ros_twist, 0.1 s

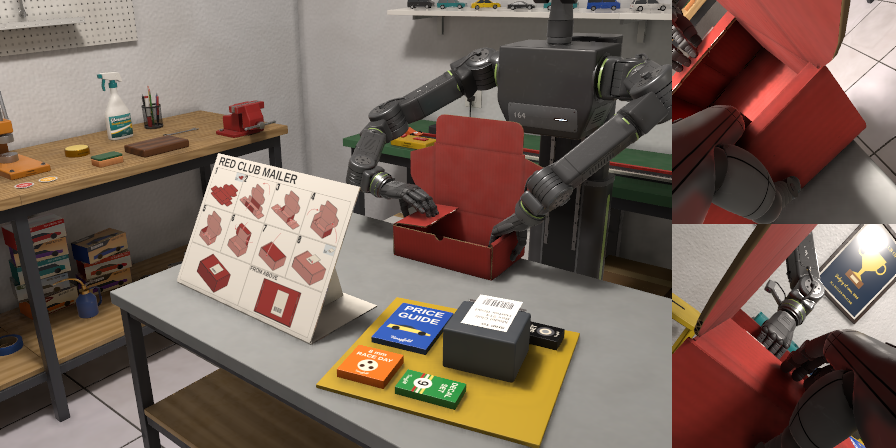R 543 -88 72, 1 58 -82, 1 82 58, 71, tips 13 -2 105, 18 81 105, 4 82 105, -10 81 102, -23 81 89. L 523 140 23, 0 6 -100, 2 100 6, 3, tips 13 -36 101, 14 -52 104, 4 -52 102, -11 -51 101, -24 -52 92. Base. Camera 1793 797 645, -68 -64 -36, -67 74 -4

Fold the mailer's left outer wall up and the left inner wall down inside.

right_twist: {linear: {x: 0.004, y: 0.002, z: 0.001}, angular: {x: 0.00, y: 0.00, z: 0.00}}
right_gripper: {position: 0.070}
right_thumb: {thumb_x: 0.000, thumb_y: 0.000, thumb_z: 0.000}
right_index: {index_x: -0.007, index_y: -0.009, index_z: -0.001}
right_middle: {middle_x: 0.000, middle_y: 0.000, middle_z: 0.000}
right_ring: {ring_x: 0.000, ring_y: 0.000, ring_z: 0.000}
right_little: {little_x: 0.000, little_y: 0.000, little_z: 0.000}
left_twist: {linear: {x: 0.000, y: 0.000, z: 0.000}, angular: {x: 0.00, y: 0.00, z: 0.00}}
left_gripper: {position: 0.000}
left_thumb: {thumb_x: 0.000, thumb_y: 0.000, thumb_z: 0.000}
left_index: {index_x: 0.000, index_y: 0.000, index_z: 0.000}
left_middle: {middle_x: 0.000, middle_y: 0.000, middle_z: 0.000}
left_ring: {ring_x: 0.000, ring_y: 0.000, ring_z: 0.000}
left_little: {little_x: 0.000, little_y: 0.000, little_z: 0.000}
cmd_vel: {linear: {x: 0.000, y: 0.000}, angular: {z: 0.00}}
